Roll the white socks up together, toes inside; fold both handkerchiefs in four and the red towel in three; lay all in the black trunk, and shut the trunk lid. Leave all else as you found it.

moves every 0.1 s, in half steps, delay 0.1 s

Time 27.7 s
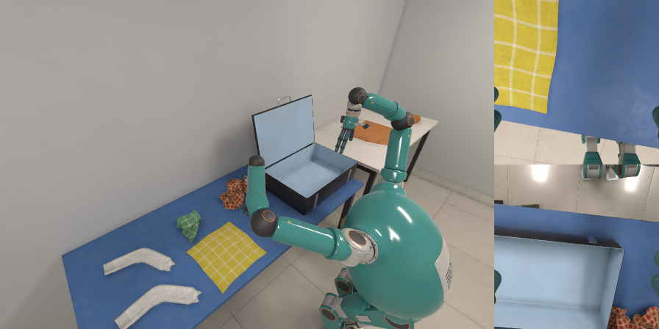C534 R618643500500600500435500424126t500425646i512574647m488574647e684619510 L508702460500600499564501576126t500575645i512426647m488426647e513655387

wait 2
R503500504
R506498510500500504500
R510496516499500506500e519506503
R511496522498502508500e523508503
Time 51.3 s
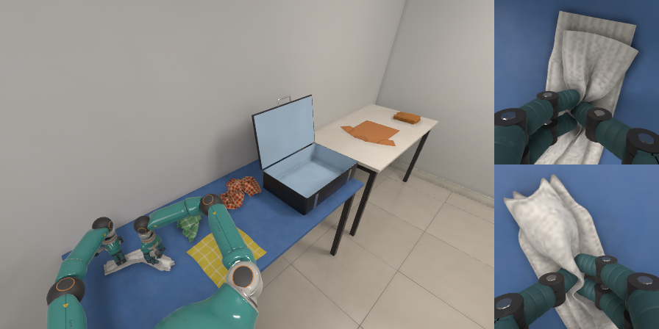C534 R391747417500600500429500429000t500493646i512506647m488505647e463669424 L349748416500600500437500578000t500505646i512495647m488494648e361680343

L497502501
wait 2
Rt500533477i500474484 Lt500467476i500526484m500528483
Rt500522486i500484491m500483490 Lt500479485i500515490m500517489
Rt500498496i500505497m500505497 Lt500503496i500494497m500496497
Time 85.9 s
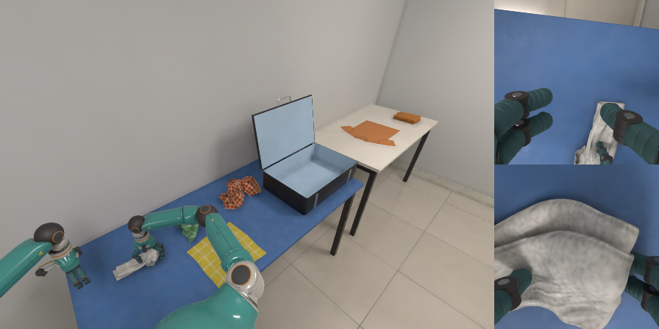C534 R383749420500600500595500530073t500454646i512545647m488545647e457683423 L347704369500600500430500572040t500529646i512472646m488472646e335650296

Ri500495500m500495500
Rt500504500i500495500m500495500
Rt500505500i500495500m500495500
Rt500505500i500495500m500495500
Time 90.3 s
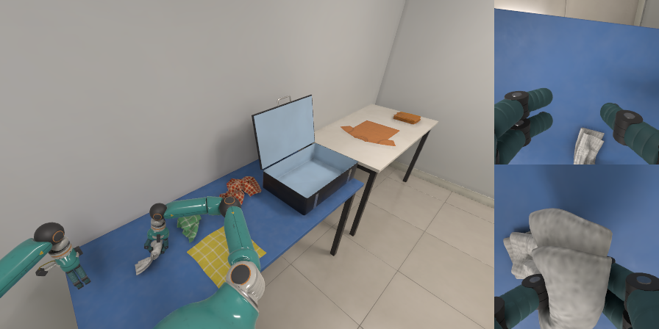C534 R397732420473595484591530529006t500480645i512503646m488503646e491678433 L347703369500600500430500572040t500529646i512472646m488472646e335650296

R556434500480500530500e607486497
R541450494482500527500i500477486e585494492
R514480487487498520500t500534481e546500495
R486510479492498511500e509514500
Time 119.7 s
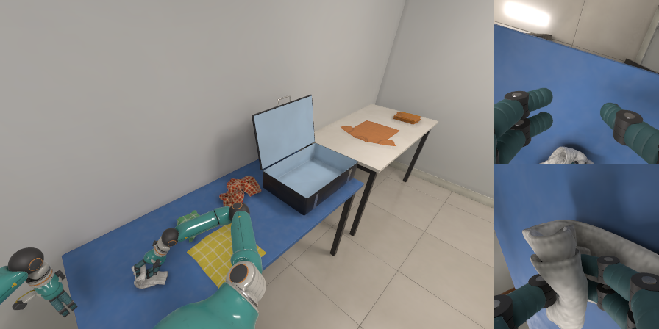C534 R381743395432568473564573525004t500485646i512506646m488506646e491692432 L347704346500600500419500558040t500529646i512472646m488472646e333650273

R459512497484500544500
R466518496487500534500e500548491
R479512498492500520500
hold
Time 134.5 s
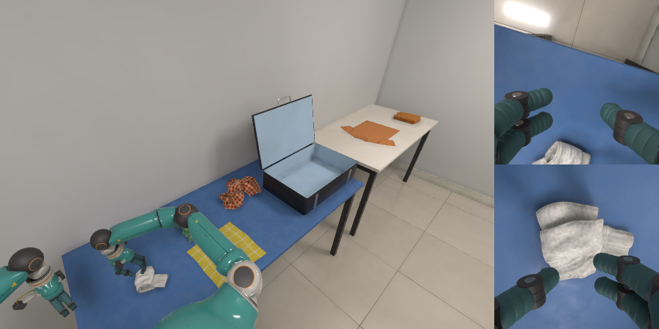C534 R382730390523597509593475529029t500476645i512522647m488523647e439668407 L347704346500600500419500558040t500529646i512472646m488472646e333650273

R483536489508484475500e447518434
R486536493507488481500e456514441
R489532494505492487500e468518454
R495534497502494492500e481520472
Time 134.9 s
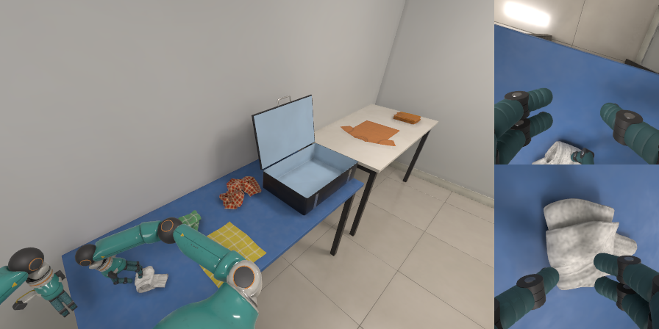C534 R379737388539590518583457536030t500476645i512523647m488523647e428672394 L347704346500600500419500558040t500529646i512472646m488472646e333650274

R498536499502496496500
R500538500
R500534500t500503500i500496500m500496500
R500522500t500504500i500495500m500495500
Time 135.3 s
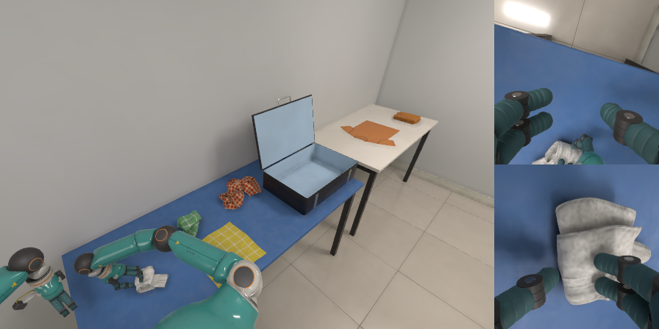C534 R378746388542588520580453538029t500476645i512523647m488523647e425678389 L347704346500600500419500558040t500529646i512472646m488472646e333650273

R500510500t500504500i500495500m500495500
R502504501t500504500i500495500m500495500
Rt500504500i500495500m500495500
R502504501t500504500i500495500m500495500
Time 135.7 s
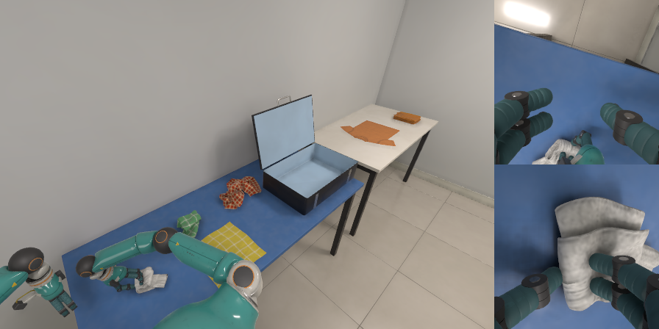C534 R378748388542588520580453538020t500481645i512518647m488518647e425679390 L347704346500600500419500558040t500529646i512472646m488472646e333650273

Rt500504501i500494500m500494500
R502504501t500504501i500494500m500494500
R501504503t500505500i500493499m500494499
R502506501t500506499i500492499m500493499
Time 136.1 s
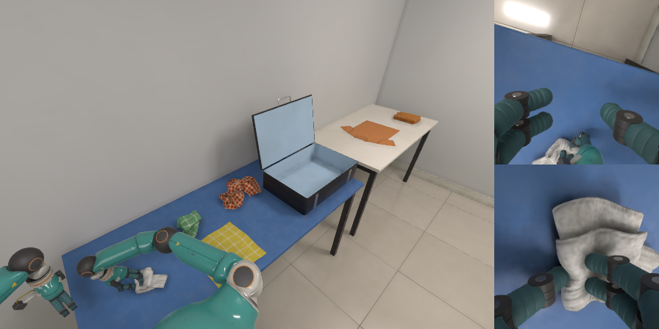C534 R379748388542588520580453538011t500486646i512514648m488513648e425679390 L347704346500600500419500558040t500529646i512472646m488472646e333650273

Rt500507499i500492499m500493499
R500506500i500498499m500493499
Rt500506500m500497499
Rt500513494i500486495m500487495
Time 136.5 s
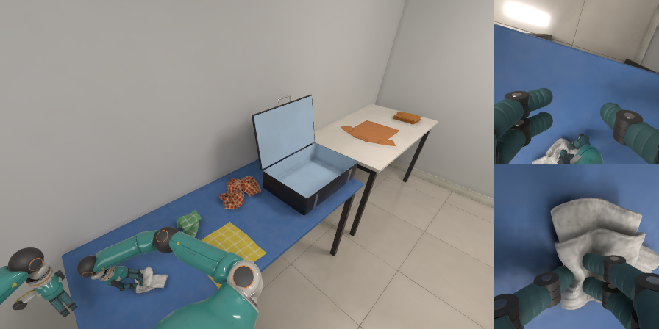C534 R379748388542588520580453538006t500490647i512514648m488512648e425679390 L347704346500600500419500558040t500529646i512472646m488472646e333650273

Rt500525485i500475489m500477489
Rt500532477i500468484m500469483
hold
hold
Rt500529480
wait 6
R496498500488502523500
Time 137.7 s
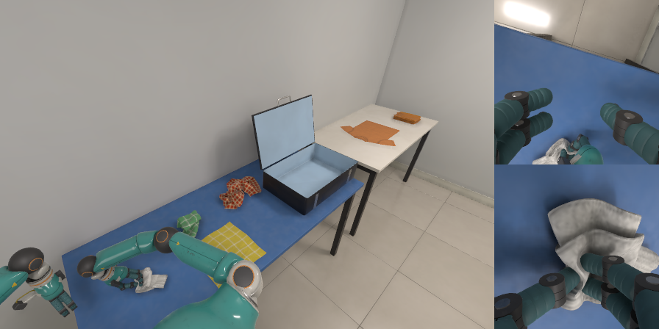C534 R379748388542588521580453538000t500494644i512511647m488510648e425679390 L347704346500600500419500558040t500529646i512472646m488472646e333650273

R493490501479502545500
R492484503476502555500
R493484501474504554500
R491482500473504556500
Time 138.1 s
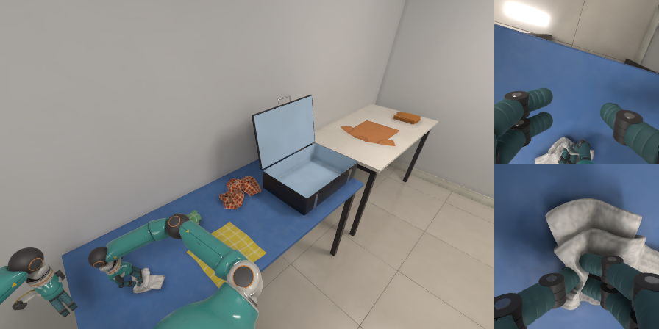C534 R377746388514599508590485541000t500494644i512510647m488510647e440673409 L347704346500600500419500558040t500529646i512472646m488472646e333650273

R493482501473502556500m500472484
R495484502476502555500
R496488500476504555500
R497490501476502555500
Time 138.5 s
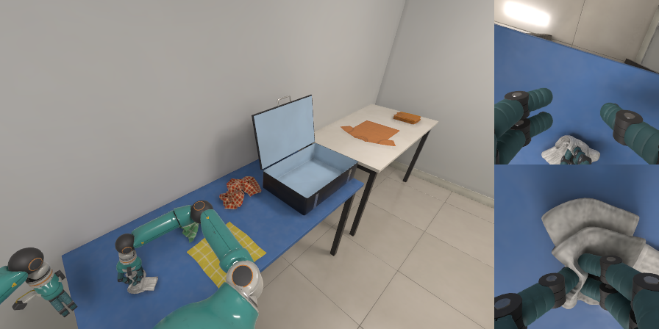C534 R374742388473596490588529537000t500494644i512509647m488509647e460676424 L347704346500600500419500558040t500529646i512472646m488472646e333650273

R499492502479502554500
R499494502479502554500
R498494499476502555500
R502496501478502552500
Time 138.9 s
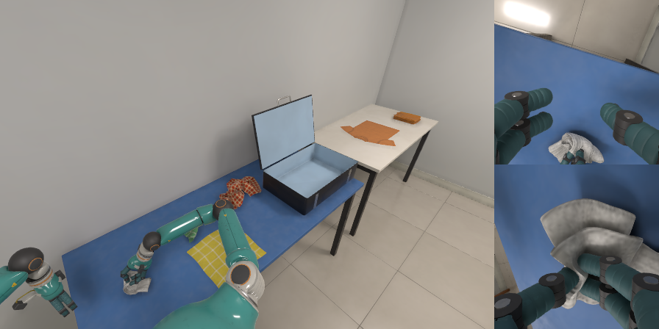C534 R373740388441578478572563529000t500494644i512509647m488509647e475683430 L347704346500600500419500558040t500529646i512472646m488472646e333650273

R506500501482502547500
R515502501486502536500
R526506502489500526500
R533510506494500515500
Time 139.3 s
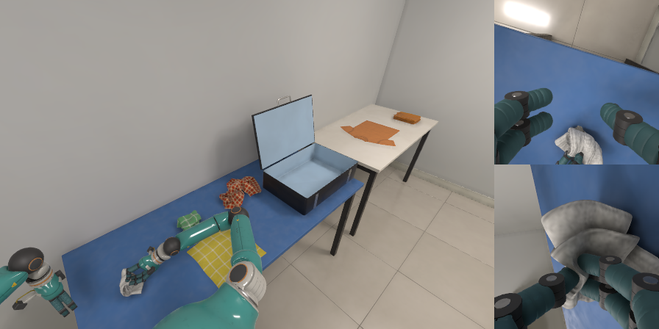C534 R375739388419551470548586518000t500494644i512509647m488508647e490696432 L347704346500600500419500558040t500529646i512472646m488472646e333650273

R539516507e543504500
R541516508501500498500
R540516510502500492500
R539516507505500487500
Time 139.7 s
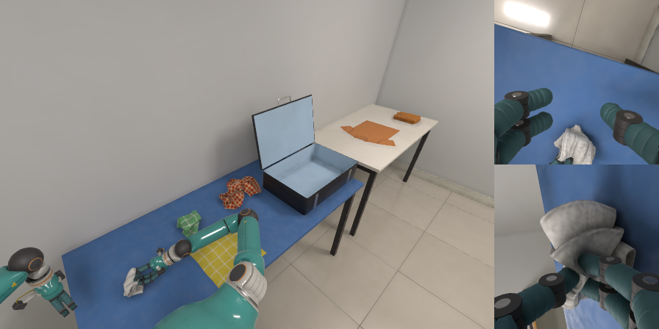C534 R383741389416545469542589516000t500494644i512508647m488508647e500698432 L347703346500600500419500558040t500529646i512472646m488472646e333650273

R539516507507500481500
R539518507508500475500
R537516508509500473500
R523510503507500483500
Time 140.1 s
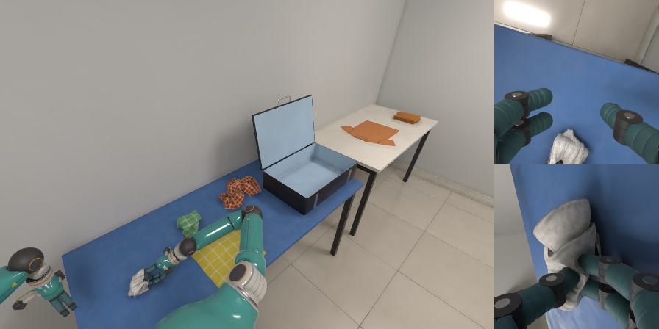C534 R391745391423557472554582520000t500494644i512509647m488508647e503692432 L347704346500600500419500558040t500529646i512472646m488472646e333650273

hold
hold
hold
R500498500505500487500t500526483i500476487m500476487e478478502
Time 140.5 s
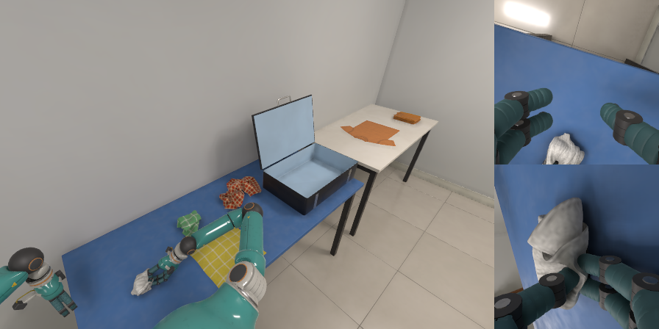C534 R394746391428564474560577522000t500494644i512509647m488508647e504689433 L347704346500600500419500558040t500529646i512472646m488472646e333650273

R502498501509500473500t500513492i500487493m500487493
R502498501511500470500t500497499i500500498m500501498
R504500502510500472500t500493501i500503500m500504500
R504498502509500473500t500484502i500513500m500513500
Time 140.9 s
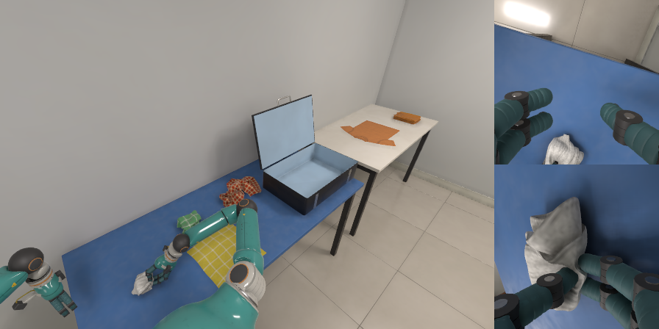C534 R395746391440577478572564527001t500491644i512510646m488509646e498684433 L347704346500600500419500558040t500529646i512472646m488472646e333650273

R504498502508500475500t500482501i500516500m500516500
R504498502509500478500t500484500i500511500m500510500
R504498502508500480500t500496500i500504500m500503500
R504498500507500479500t500502500i500499500
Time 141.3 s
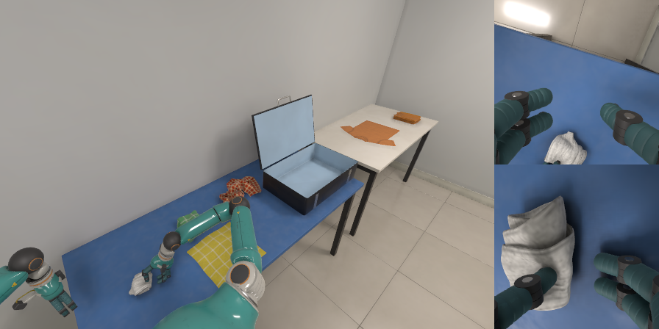C534 R396746392454587483582549531033t500473645i512523646m488523646e490680433 L347704346500600500419500558040t500529646i512472646m488472646e333650273

R504494500507500479500t500501500i500502500m500502500
R504482500507500481500e470470493
R505468503507502483500
R502460501506504485500
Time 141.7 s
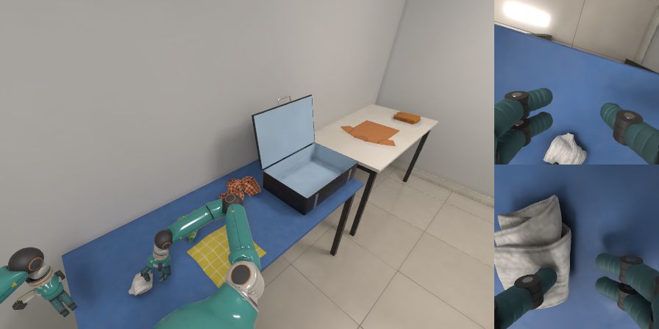C534 R398743393469594489589533532034t500474645i512525646m488524646e482674431 L347703346500600500419500558040t500529646i512472646m488472646e333650273

R498458499504508484500
R495456497505514482500
R488456496504520484500
R484456496502526483500
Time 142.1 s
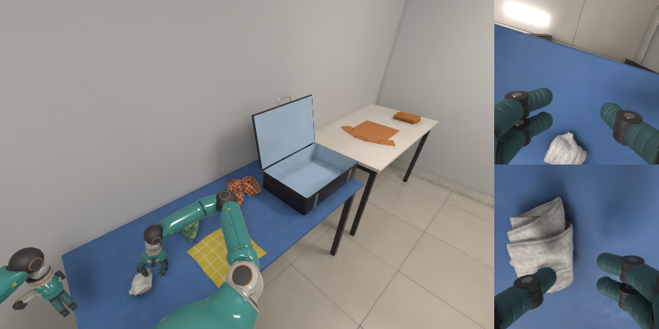C534 R397735392479598493594522526034t500474645i512525646m488525646e477669429 L347704346500600500419500558040t500529646i512472646m488472646e333650273

R484456496502530483500
R482456495502530483500
R482456495502528483500
R482456495502528483500
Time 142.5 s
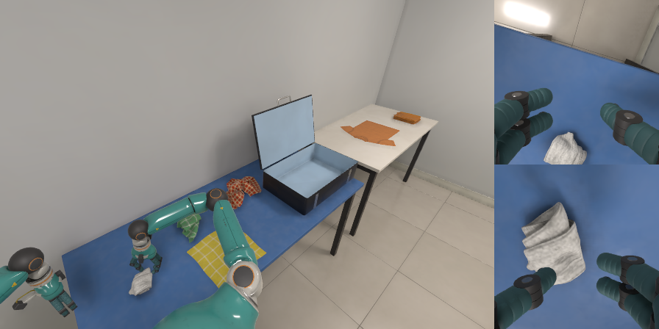C534 R394725392491600498599510506034t500474645i512525646m488525646e468663425 L347704346500600500419500558040t500529646i512472646m488472646e333650273

R482460495504528484500
R488476496503518490500
hold
R502500501
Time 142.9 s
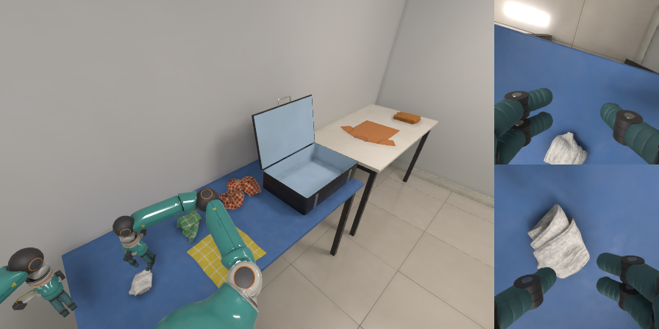C534 R391719391500600500599500490034t500474645i512525646m488525646e460658420 L347704346500600500419500558040t500529646i512472646m488472646e333650273

hold
R504498502500502500500e504494500 L504500502t500497500i500503500m500503500
R520488510500516500500e522482505 L517500511500506500500t500493498i500505499m500505499
R539478520499532502500 L533500524500512500500t500498500i500503500m500503500
